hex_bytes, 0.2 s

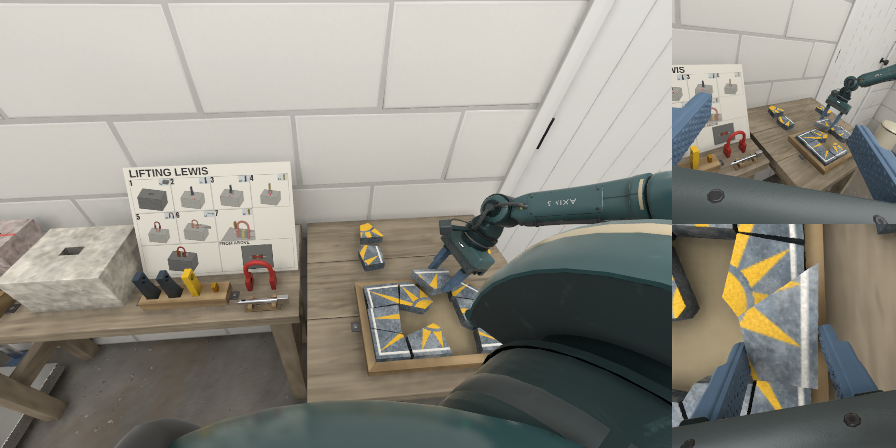R 255 533 401, -38 92 -8, -24 -1 97, 54. L -391 151 43, 59 9 80, 80 -3 -59, 110. Base. Head -32 42. Camera 1374, 0 67 74, 100 0 0

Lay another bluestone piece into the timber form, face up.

7C37B87FF8187F97B897F800800800800800800000800800800800800
